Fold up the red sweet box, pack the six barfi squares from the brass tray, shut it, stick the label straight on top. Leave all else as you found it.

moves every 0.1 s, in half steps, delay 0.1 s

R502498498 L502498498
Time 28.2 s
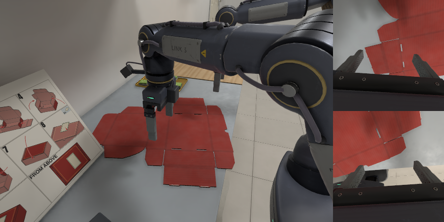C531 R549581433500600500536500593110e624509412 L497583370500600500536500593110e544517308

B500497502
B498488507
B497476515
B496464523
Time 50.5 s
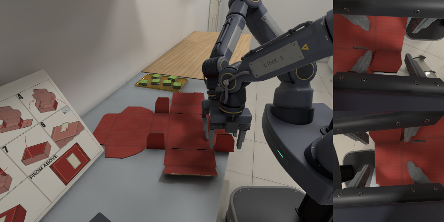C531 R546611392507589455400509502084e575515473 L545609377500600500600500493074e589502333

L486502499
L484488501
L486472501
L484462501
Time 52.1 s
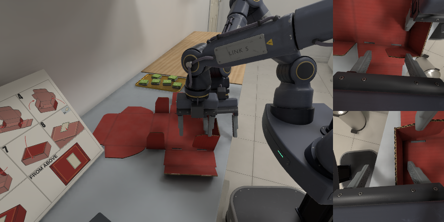C531 R546611392505589455400507502084e576514473 L521597378501600500600499493074e579508336

hold
R510500499
R504488500502500492500
R474488499502506504500
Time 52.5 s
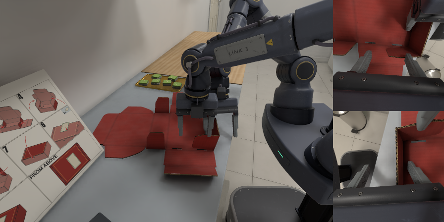C531 R546611392507590456400509502084e576514473 L521597378501600500600499493074e579508336

R444496497501512518500
R452502497501510516500
hold
hold
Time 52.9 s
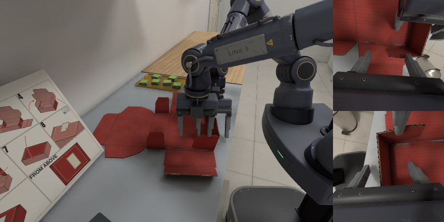C531 R538611391497590456400500508084e576513470 L521597378501600500600499493074e580508336

R502498500500500500460
R502500500500500500460
R502500500500500500460
hold
R502498500500500500460
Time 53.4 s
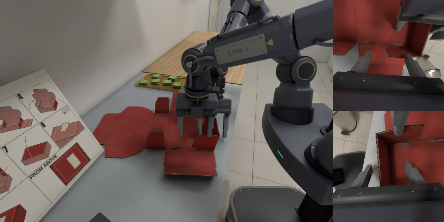C531 R538611391497590456400500508058e576513470 L521597378501600500600499493074e580508336

R502498500500500500460
R500498500500500502460
R500500500500500502460
R502500500500500500470
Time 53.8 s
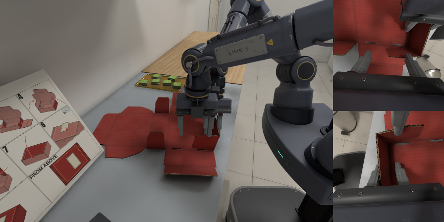C531 R538611391496590456400500508016e576513470 L521597378501600500600499493074e580508336

hold
hold
hold
hold
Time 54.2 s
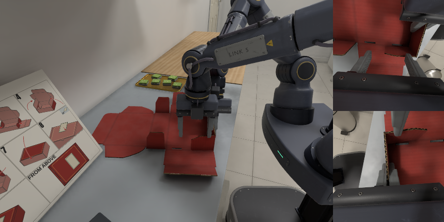C531 R538611391496590456400500508003e576513470 L521598378500600500600500493074e580508336

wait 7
R502502500
hold
hold
R504508500 L478474501
R504514502 L452452501
R504522502 L428458506
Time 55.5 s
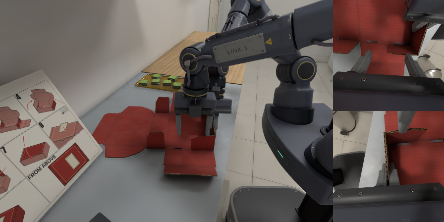C531 R538611391496590457400499508003e576513470 L517593378500600500600500493074e578508337

R504528502 L415482508
L407498507
L416506506500500502500
L430518504
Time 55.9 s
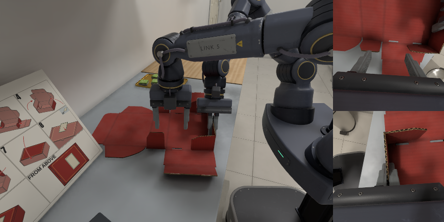C531 R538611391495590457400499508003e576513470 L499591380500600500600500493074e566518343

L450528503
L468544502
L482554501
L492564500
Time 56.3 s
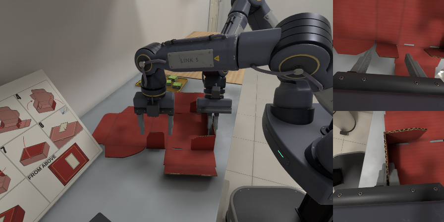C531 R538611391495590457400499508003e576513470 L491600380500600500600500493074e560525346

L498562500
L500540500
hold
hold
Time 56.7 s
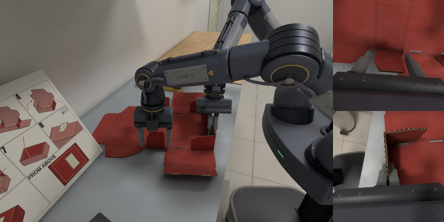C531 R538611391496590457400499508003e576513470 L491609380500600500600500493074e558528346

hold
L510500501
L518502499500502500500
L518488499e509488486
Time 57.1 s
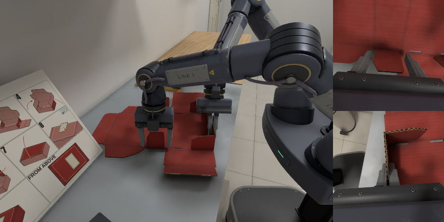C531 R538611391496590457400499508003e576513470 L492609380500600500600500492074e559527346

L516472499
L522462499
L528462497
L538466498
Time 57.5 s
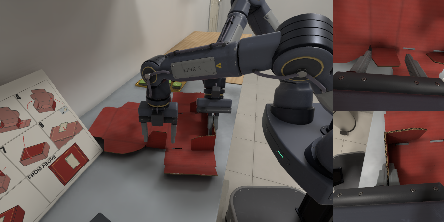C531 R538611391496590457400499508003e576513470 L495602380498600500600502492075e562522343

L546470498
L552478497
L554484497
L556494497
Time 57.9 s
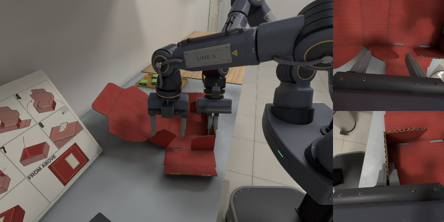C531 R538611391496590457400499508003e576513470 L503596379497600500600503492075e569515340

L554502497
L554510497
L548516497
L542520496
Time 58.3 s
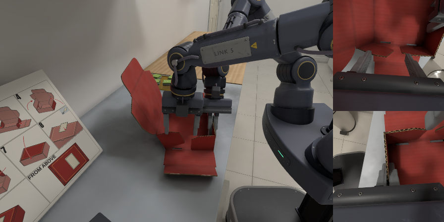C531 R538611391495590457400499508003e576513470 L513596378497600500600503492074e575511337

L534524498
L522526499498500492500
L512528499499500490500
L506526498
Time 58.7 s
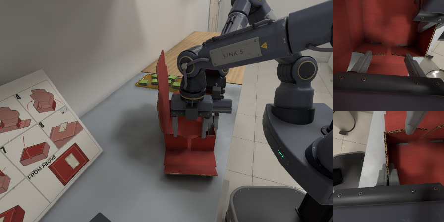C531 R538611391495590457400498508003e576513470 L517598378499600500600501492072e576510336

hold
hold
R504516502500498494517
R504498506
R505462524
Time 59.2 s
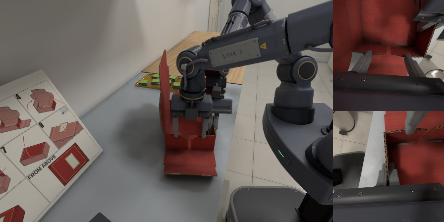C531 R538611391496590457400499508003e576513470 L517598378499600500600501492072e577510336

R505426548500502496500
R500406568498512498500
R492426580500524496500
R481452591504540492500
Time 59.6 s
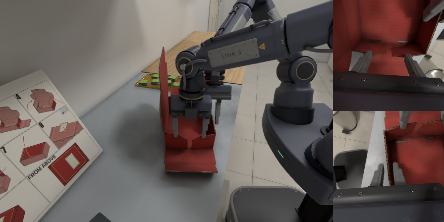C531 R538597402495590457401501512020e589507479 L517598378500600500600500492073e576510336

R473468603509556490500
R470480609509564488500
R468484612511566489500
R468490614511566489500
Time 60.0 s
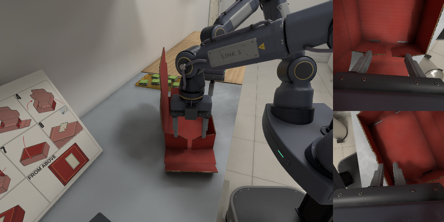C531 R533591423486593466414506550020e601502482 L517598378501600500600500492073e576510336

R470496611511564489500
R474506615511566489500
R476516615511566489500
R478524613511566489500
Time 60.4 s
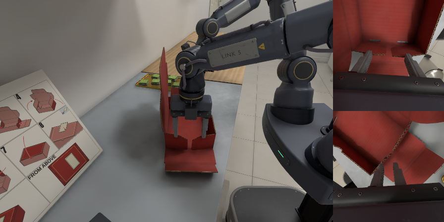C531 R527591447482596480446507584020e604501482 L517598378501600500600499492073e576510336

R478530609511566489500
R483542601511564491500
R489554592511562491500
R497566556508544492500
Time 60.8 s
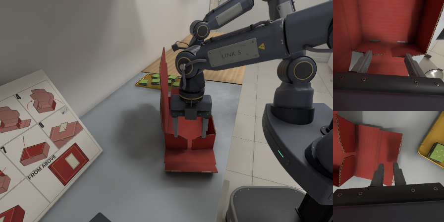C531 R523598469483598495490504599020e599503482 L517598378501600500600499492073e576510336

R499572526506528494500e458522502
R502548504504512498500
hold
hold
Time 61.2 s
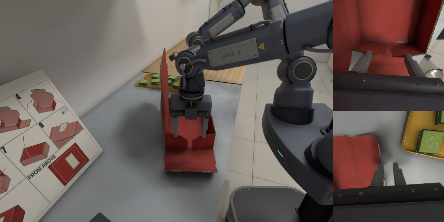C531 R522610474486599501508500600020e593506482 L517598378501600500600499492073e576510336

R500500498
R498500496
R489494489500496500500
R479486483498494500500
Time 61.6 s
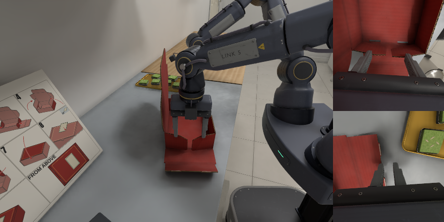C531 R522610474486599501508500600020e593506482 L517598378501600500600499492073e576510336

R481476473498494500500
R492466466
R498454466
R498448464
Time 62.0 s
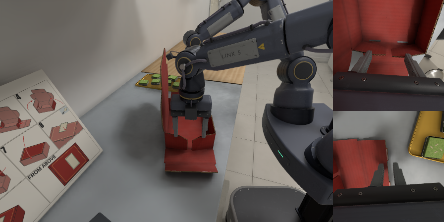C531 R519604469487599500505500600020e593505480 L517598378501600500600499492073e576510336

R498448458
R498450454
R499454448
R497458442500500500508
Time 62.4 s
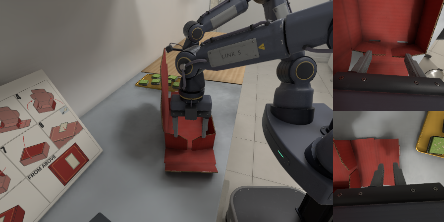C531 R519594460486599500505500600020e596503477 L517598378501600500600499492073e576510336

R497466440
R497474442500500500520
R499482446
R499488450500500502526
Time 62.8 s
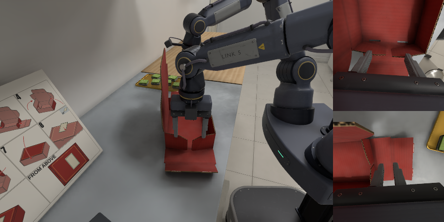C531 R518587448486599500505500600031e594502473 L517598378501600500600499492073e576510336

R498498456500500508500
R498506462501500514510
R500514468501500518500
R499518472501500520504
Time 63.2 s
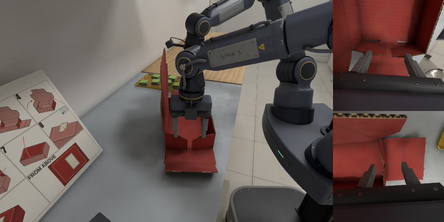C531 R517587440480598501505500600060e595501470 L517598378501600500600499492073e576510336

R499522480501500522500
R499526484501500524500
R501528488501500526500
R501528490501500524496
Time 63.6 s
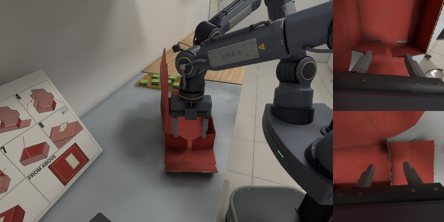C531 R517592435464593502505500600064e598499468 L517598378501600500600499492073e576510336

R501526488501500522500
R501524484501500520483
R501522486503500520500
R501520490501500520489
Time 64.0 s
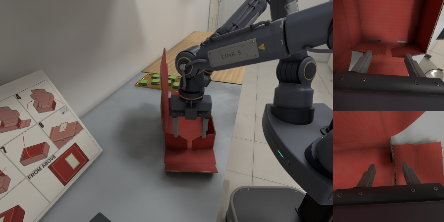C531 R517598433450587502505500600047e598498463 L517598378501600500600499492073e576510336

R500524496501500518500
R500526500501500516491
R500530506501500514500e490502461
R501532510499500514478
